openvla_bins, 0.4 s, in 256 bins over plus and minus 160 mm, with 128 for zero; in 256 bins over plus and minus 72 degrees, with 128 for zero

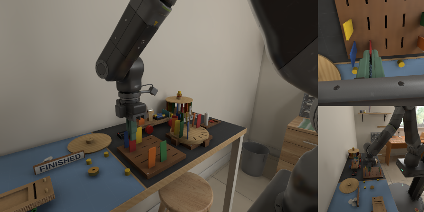R -91 100 533, 0 96 28, 64 21 -74, 2. Base. Camera 1117, 0 -96 -28

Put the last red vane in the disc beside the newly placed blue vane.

127 122 126 128 128 128 0 128 128 128
